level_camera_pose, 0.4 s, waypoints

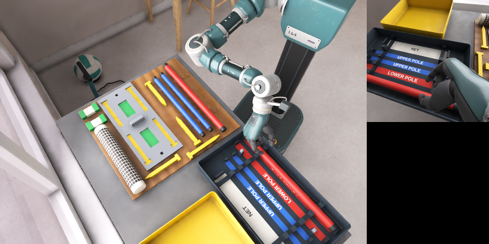R 259 899 408, 49 80 -34, -79 25 -56, 18, tips 15 24 124, 15 70 126, 7 43 73, -10 40 63, -21 39 57. Base. Camera 1005, -2 87 50, 100 3 0
R565725352549580466421525444018t500500500i500500500m500500500r500500500l500500500 B500500500

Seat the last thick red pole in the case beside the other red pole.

R538725380540583460419511442018i500499500m500500501r500501503l500500502
